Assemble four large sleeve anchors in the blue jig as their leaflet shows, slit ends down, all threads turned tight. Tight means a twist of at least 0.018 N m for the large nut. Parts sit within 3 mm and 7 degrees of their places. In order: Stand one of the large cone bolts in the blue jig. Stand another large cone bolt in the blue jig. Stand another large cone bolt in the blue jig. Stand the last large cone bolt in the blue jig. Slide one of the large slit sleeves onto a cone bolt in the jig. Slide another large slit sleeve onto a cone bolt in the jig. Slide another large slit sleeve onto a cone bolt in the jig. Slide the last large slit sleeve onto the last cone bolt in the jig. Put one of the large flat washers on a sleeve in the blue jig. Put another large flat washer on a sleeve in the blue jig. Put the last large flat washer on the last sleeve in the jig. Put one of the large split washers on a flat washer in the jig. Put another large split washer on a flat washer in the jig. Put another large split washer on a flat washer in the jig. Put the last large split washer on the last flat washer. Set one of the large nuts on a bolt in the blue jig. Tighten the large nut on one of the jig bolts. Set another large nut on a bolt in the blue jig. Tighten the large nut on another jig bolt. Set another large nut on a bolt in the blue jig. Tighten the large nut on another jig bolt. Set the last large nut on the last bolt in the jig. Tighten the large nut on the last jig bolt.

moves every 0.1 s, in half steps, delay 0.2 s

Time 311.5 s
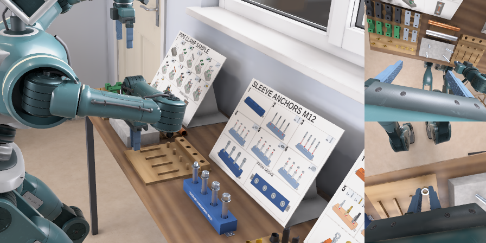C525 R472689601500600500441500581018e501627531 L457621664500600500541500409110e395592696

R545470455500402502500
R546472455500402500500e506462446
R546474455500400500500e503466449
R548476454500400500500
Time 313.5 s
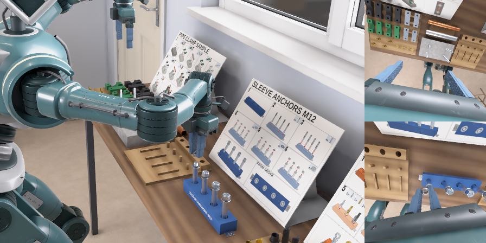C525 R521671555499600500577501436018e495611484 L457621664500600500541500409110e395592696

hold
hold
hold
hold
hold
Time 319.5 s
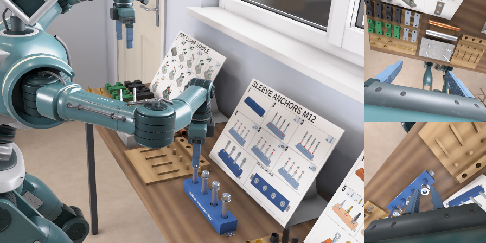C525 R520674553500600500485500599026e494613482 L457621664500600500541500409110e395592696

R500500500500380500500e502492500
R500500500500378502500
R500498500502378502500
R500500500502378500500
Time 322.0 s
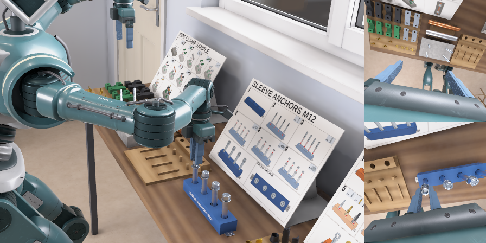C525 R520674553500600500546500411018e494613481 L457621664500600500541500409110e395592696

R500500500500620500500
R500502500500622500500
R500502500500622500500
R500502500500622500500e502496500
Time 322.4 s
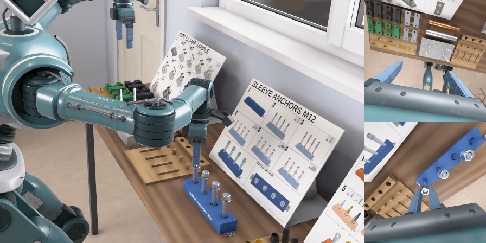C525 R520674553500600500473500404018e494613481 L457621664500600500541500409110e395592696

R500502500500622500500
R500502500500622500500
R500502500500622500500
R500502500500620500500
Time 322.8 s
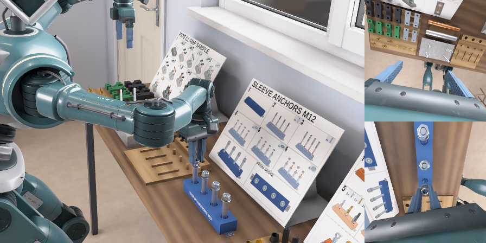C525 R520674552500600500409500459018e494613481 L457621664500600500541500409110e395592696

R500502502498622500500
R500502502498622500500e502496502
R500502500500620498500
R500502500500620498500
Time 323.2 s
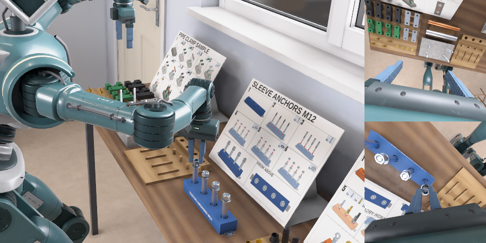C525 R520674553500600500410500544018e494613482 L457621664500600500541500409110e395592696

R500502500500622500500
R500502500500622500500
R500502500500622500500e500500500
R500502500500620500500
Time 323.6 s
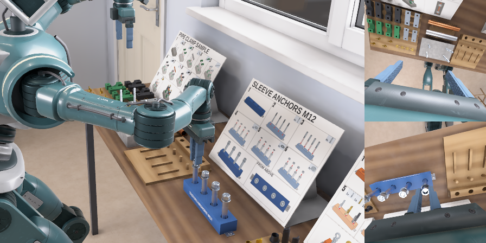C525 R520674553500600500475500597018e494614482 L457621664500600500541500409110e395592696

R502502500500622500500
R500502500498620500500
R500502500498620500500e503496504
R500502500498620498500
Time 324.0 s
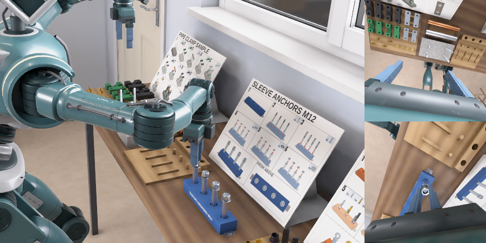C525 R520674553500600500558500581018e494614481 L457621664500600500541500409110e395592696

R500502500500622498500
R500502500500596500500
R502502500500550500500
hold
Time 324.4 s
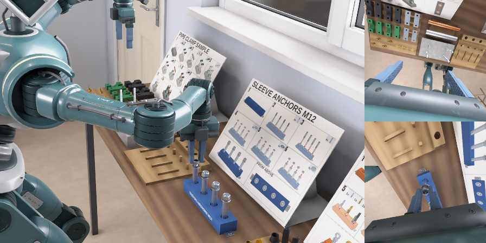C525 R520674553500600500600500509018e494614481 L457621664500600500541500409110e395592696

hold
R500502500500500500510
R500502500500500500508
hold
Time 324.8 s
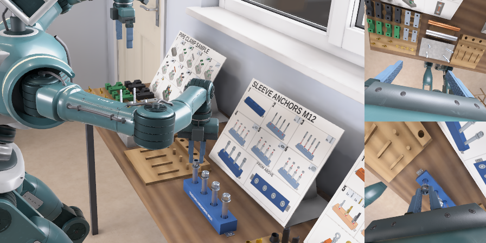C525 R520674553500600500600500497018e494614482 L457621664500600500541500409110e395592696

hold
R500500500500490500500
R500500500500450500500
R500500500500408500500
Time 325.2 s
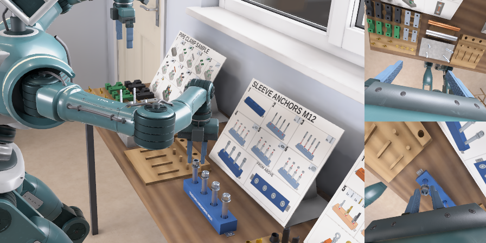C525 R520675553500600500600500497026e494614482 L457621664500600500541500409110e395592696

R500500500500384500500e500494498
R500500500500378500500
R500500500502378500500
R500500500502380502500
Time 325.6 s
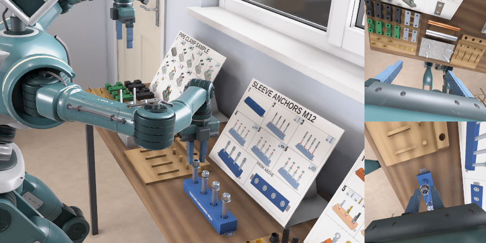C525 R520675553500600500581500559026e494613482 L457621664500600500541500409110e395592696

R500500500500378502500
R500500500500378500500e502492502
R500500500500378500500
R500498500502378500500
